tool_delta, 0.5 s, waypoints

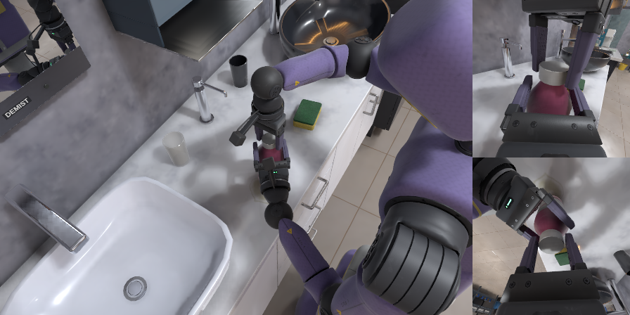R 15 628 509, 1 100 0, -80 1 60, 44. L 15 660 516, -5 -15 99, 100 0 5, 59. Camera 798, -8 80 59, 99 10 0

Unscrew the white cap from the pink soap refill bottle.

R500500500499500499487 L498500500499501500493
